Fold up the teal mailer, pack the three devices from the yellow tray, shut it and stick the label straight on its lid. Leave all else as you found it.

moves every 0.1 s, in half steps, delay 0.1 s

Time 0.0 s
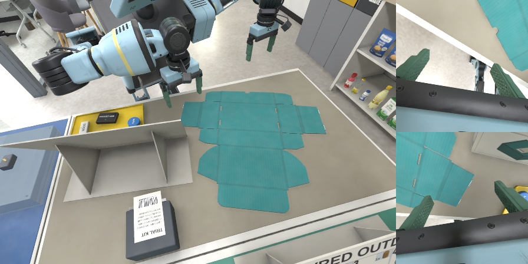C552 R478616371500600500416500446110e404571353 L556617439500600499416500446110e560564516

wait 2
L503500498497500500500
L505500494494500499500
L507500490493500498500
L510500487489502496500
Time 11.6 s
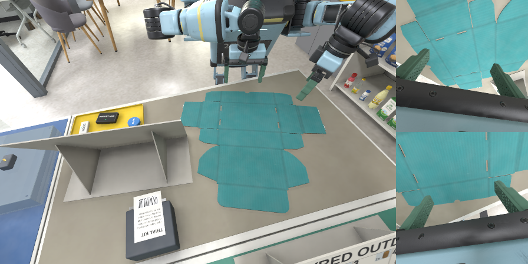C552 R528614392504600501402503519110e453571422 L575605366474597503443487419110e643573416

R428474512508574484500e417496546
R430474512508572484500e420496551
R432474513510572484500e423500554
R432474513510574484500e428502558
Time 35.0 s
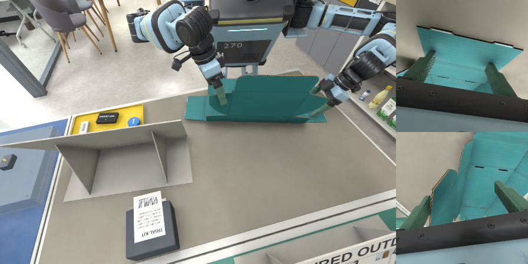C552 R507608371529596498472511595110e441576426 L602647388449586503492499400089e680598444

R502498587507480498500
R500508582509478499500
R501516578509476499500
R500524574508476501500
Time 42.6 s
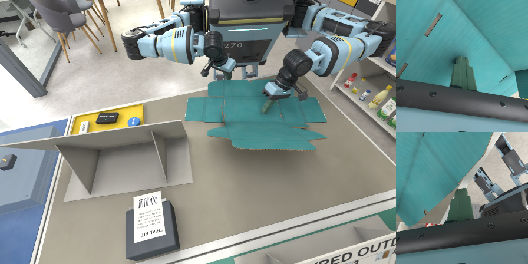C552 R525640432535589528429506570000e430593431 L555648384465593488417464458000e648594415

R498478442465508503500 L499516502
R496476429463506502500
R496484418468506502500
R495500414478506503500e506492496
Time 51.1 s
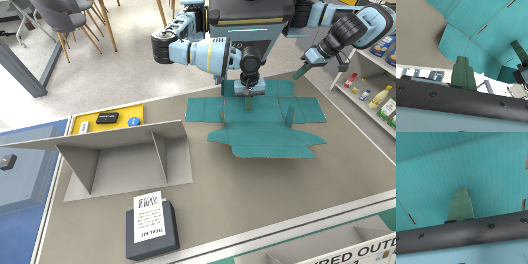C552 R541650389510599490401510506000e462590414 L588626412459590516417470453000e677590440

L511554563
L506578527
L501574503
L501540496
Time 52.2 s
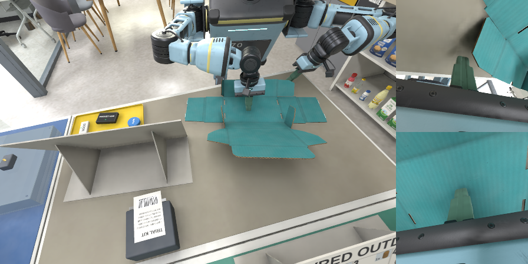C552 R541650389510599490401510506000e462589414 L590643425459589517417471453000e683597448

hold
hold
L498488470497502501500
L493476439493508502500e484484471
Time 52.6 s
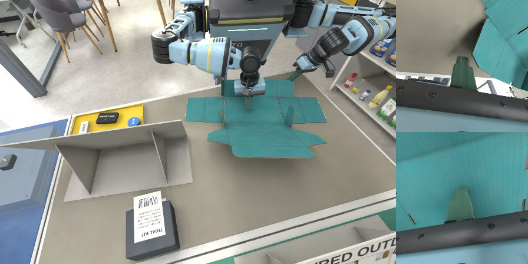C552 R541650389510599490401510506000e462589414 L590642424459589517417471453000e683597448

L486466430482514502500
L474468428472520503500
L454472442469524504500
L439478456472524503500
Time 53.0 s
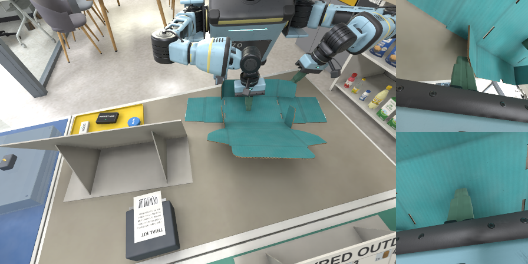C552 R541650389509599490401510506000e462589414 L586635410458591508413463468000e679593442

L427490471478524503500
L422502486484524503500e443492443
L425520504489524502500e449494451
L435532516489524502500e454502461
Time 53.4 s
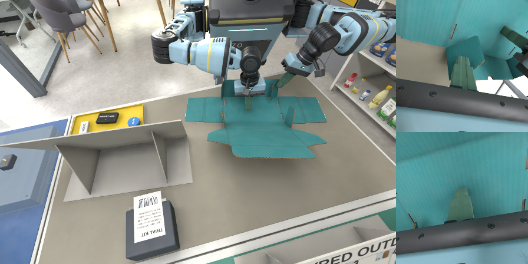C552 R541650389510599490401510506000e462589414 L568634406458591503409458494000e665591427

L459530522491520501500e470510475
L480522521493512502500
L492516518497506501500
R499514502503500499500 L496508511
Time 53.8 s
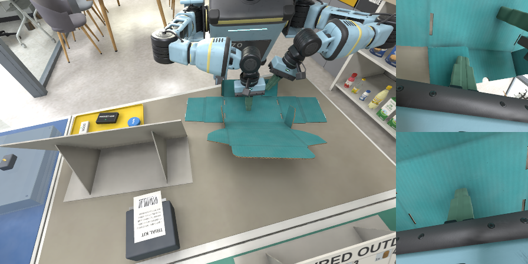C552 R541650389510599490401510506000e462589414 L562639410458591502410458505000e662593424

R494480504504506495500 L504494493
R485440506508514490500 L510478476
R464414507508518488500 L510470472
R444420509508518488500 L501476466499500497500
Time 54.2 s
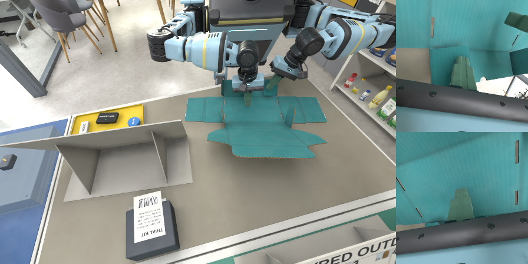C552 R539641390514599493402515513000e459588415 L564636408457590503410457505000e662592424

R430432506508518488500 L477510435495500490500
R422442505510518489540e427480541 L455542407492498480500e417498445
R414456505509512492540e461486527 L447540425489498469500e395478443
R409470507505506497540e432498547 L450520460487498462500
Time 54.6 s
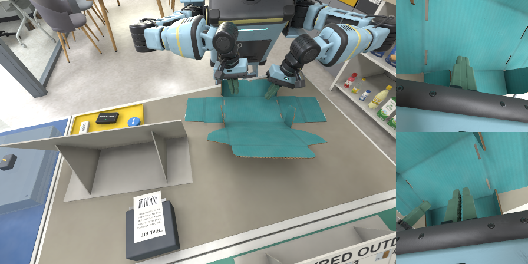C552 R521626391521598498406521528019e440583425 L556640392471596498405471507000e647590414

R404492510501496504540e439504545 L449518481488498466500
R402510509501486511536e443510544 L451528488491498476500
R406524504499480515500e453512539 L472530490496498488500
R408536505499482515500 L493530496
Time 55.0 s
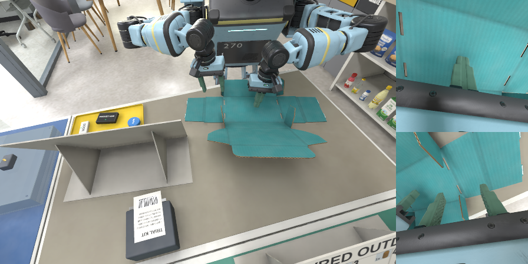C552 R502626393517598499404517522069e430584433 L547645389489599492401489507000e631586409

R416548505499482515500 L500524500
R422560505497482514500 L499518502
R444576502499486510500 L500512500
R468582502500492506500e487526513
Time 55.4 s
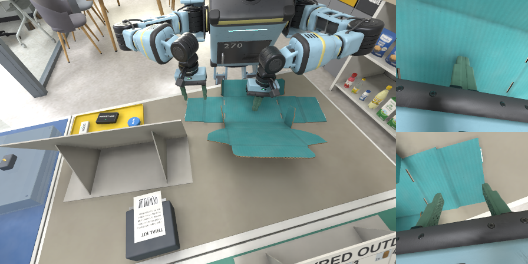C552 R483640394507600500401507507070e419591442 L547648389489599492401489506000e629588408

R487564500
R498536499499500502500
R501522498
R501516498
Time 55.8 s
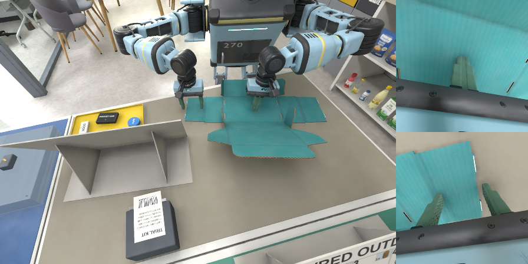C552 R482649395505600500400505506070e419594442 L547648389489599492401489506000e629588408

hold
hold
R512504496 L499516502
R523502493 L499522502
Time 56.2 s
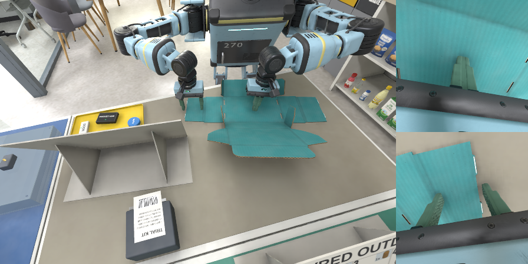C552 R482650394504600500400504506070e419594441 L547648389489599492401489506000e629588408

R521500494
R509498497
R511486498
R511474498
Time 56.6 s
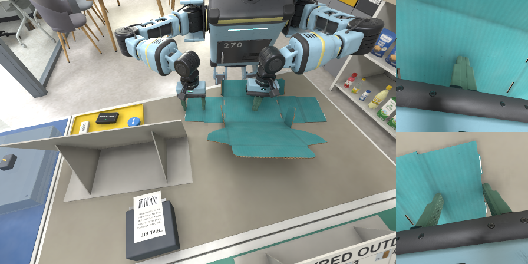C552 R484650394504600500400504506071e421594440 L547648389489599491401490506000e629588408

R516468497
R518466496
R523466495
R527468496
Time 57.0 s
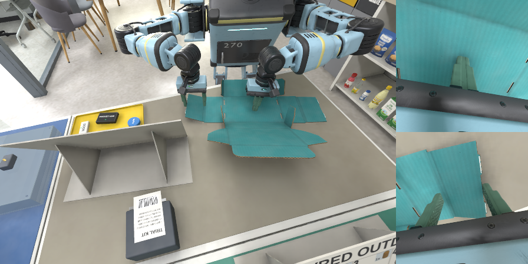C552 R485643394503600500400503507071e421592439 L547648389489599491401490506000e629588408

R531470496
R535472497
R539474496
R542478495
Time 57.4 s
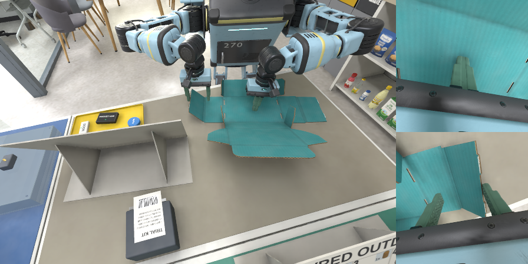C552 R490636394503600500400503507071e424588437 L547648389489599491401490506000e629588408

R544484496e523486480
R544490496e523488480
R546496494e526490479
R546504496
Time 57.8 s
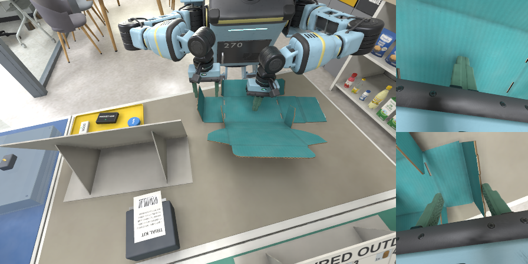C552 R498631393504600500400504506070e430585432 L547648389489599491401489506000e629588408

R528508497
R511508498
hold
hold
R458500500500500494460
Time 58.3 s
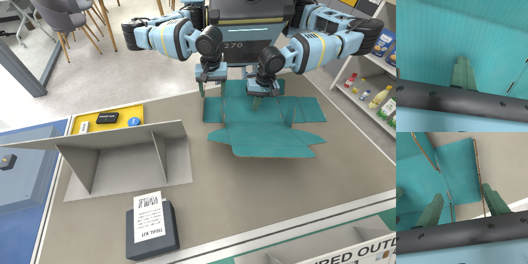C552 R503631393504600500400504506070e434584429 L547648389489599491401489506000e629588408

R413494502499498489460
R391494505499500483460
R391500505499500477460
R396516503499500472466e426532595
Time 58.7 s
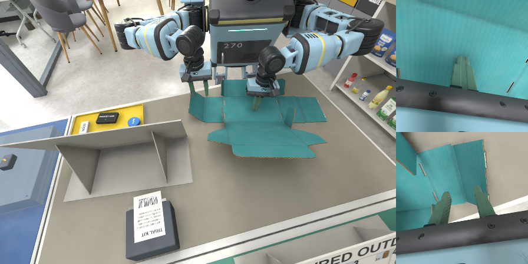C552 R488630394511599499401511506034e422587440 L547648389489599492401489506000e629588408

R408538503498500470500e442530590
R442564502498500470500
R484582499498500470500
R533568496499500470500
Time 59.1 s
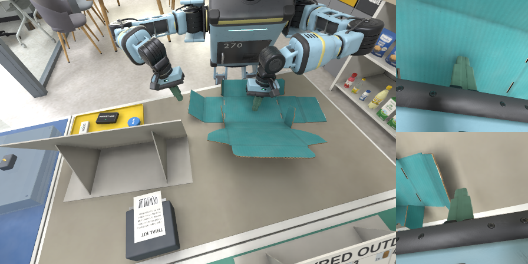C552 R470638395533594498406533505000e409595458 L547648389489599491401489506000e629588408

R570540494499500472500
R587518493498500480500
R585504493500500487500
R561482495501500492500e513496473
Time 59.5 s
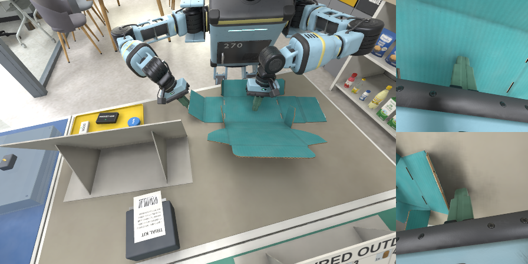C552 R482648394551586497414551505000e409601458 L547648389489599492401489506000e629588408

R535460495500500494500e507484485
R528448497499500491500
R535448497500500487500
R544452496499500485500
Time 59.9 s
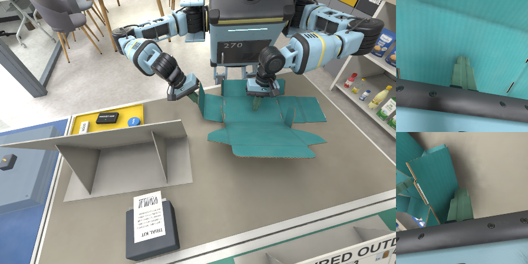C552 R492641393556583497417556505000e411599453 L547648389489599491401489506000e629588408

R550460496498500482500
R561476495499500478500
R565496495499500477500
R556508496500500481500e510514484
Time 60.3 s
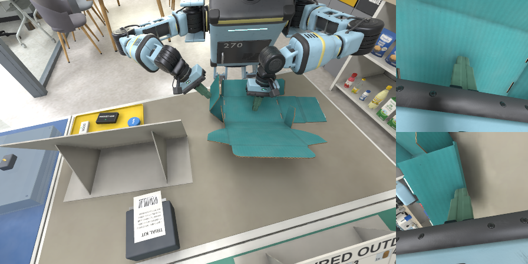C552 R503632393566575496425566504000e413599450 L547648389489599491401489506000e629588408

R544522496501500485500e509512486
R528530497
R511536499503498499500
R481536500503498499500
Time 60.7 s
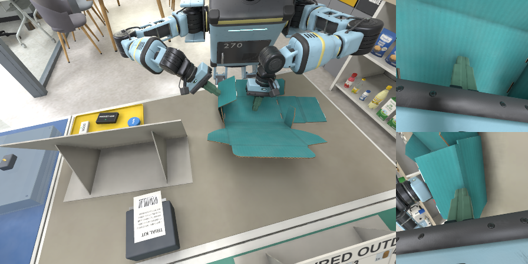C552 R510629392575566494434575503000e414600448 L547648389489599491401489506000e629588408

R451538502503498499500
R425538504502500501500
R410534503
R404526503501500498500
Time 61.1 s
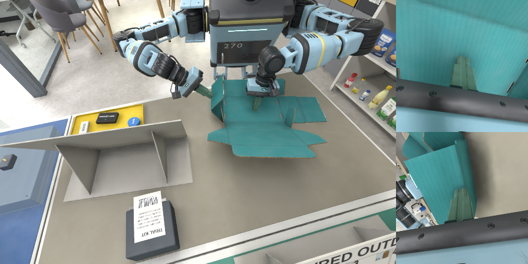C552 R501633393577564496436577503000e410603455 L547648389489599491401489506000e629588408

R406524504500500494540 L502516501502496501500
R418520504499500496540e483496543 L506476502504468501500
R435514504500500500540 L511432504508438503500
R463504502500500500540 L521398507508426507500e520438517
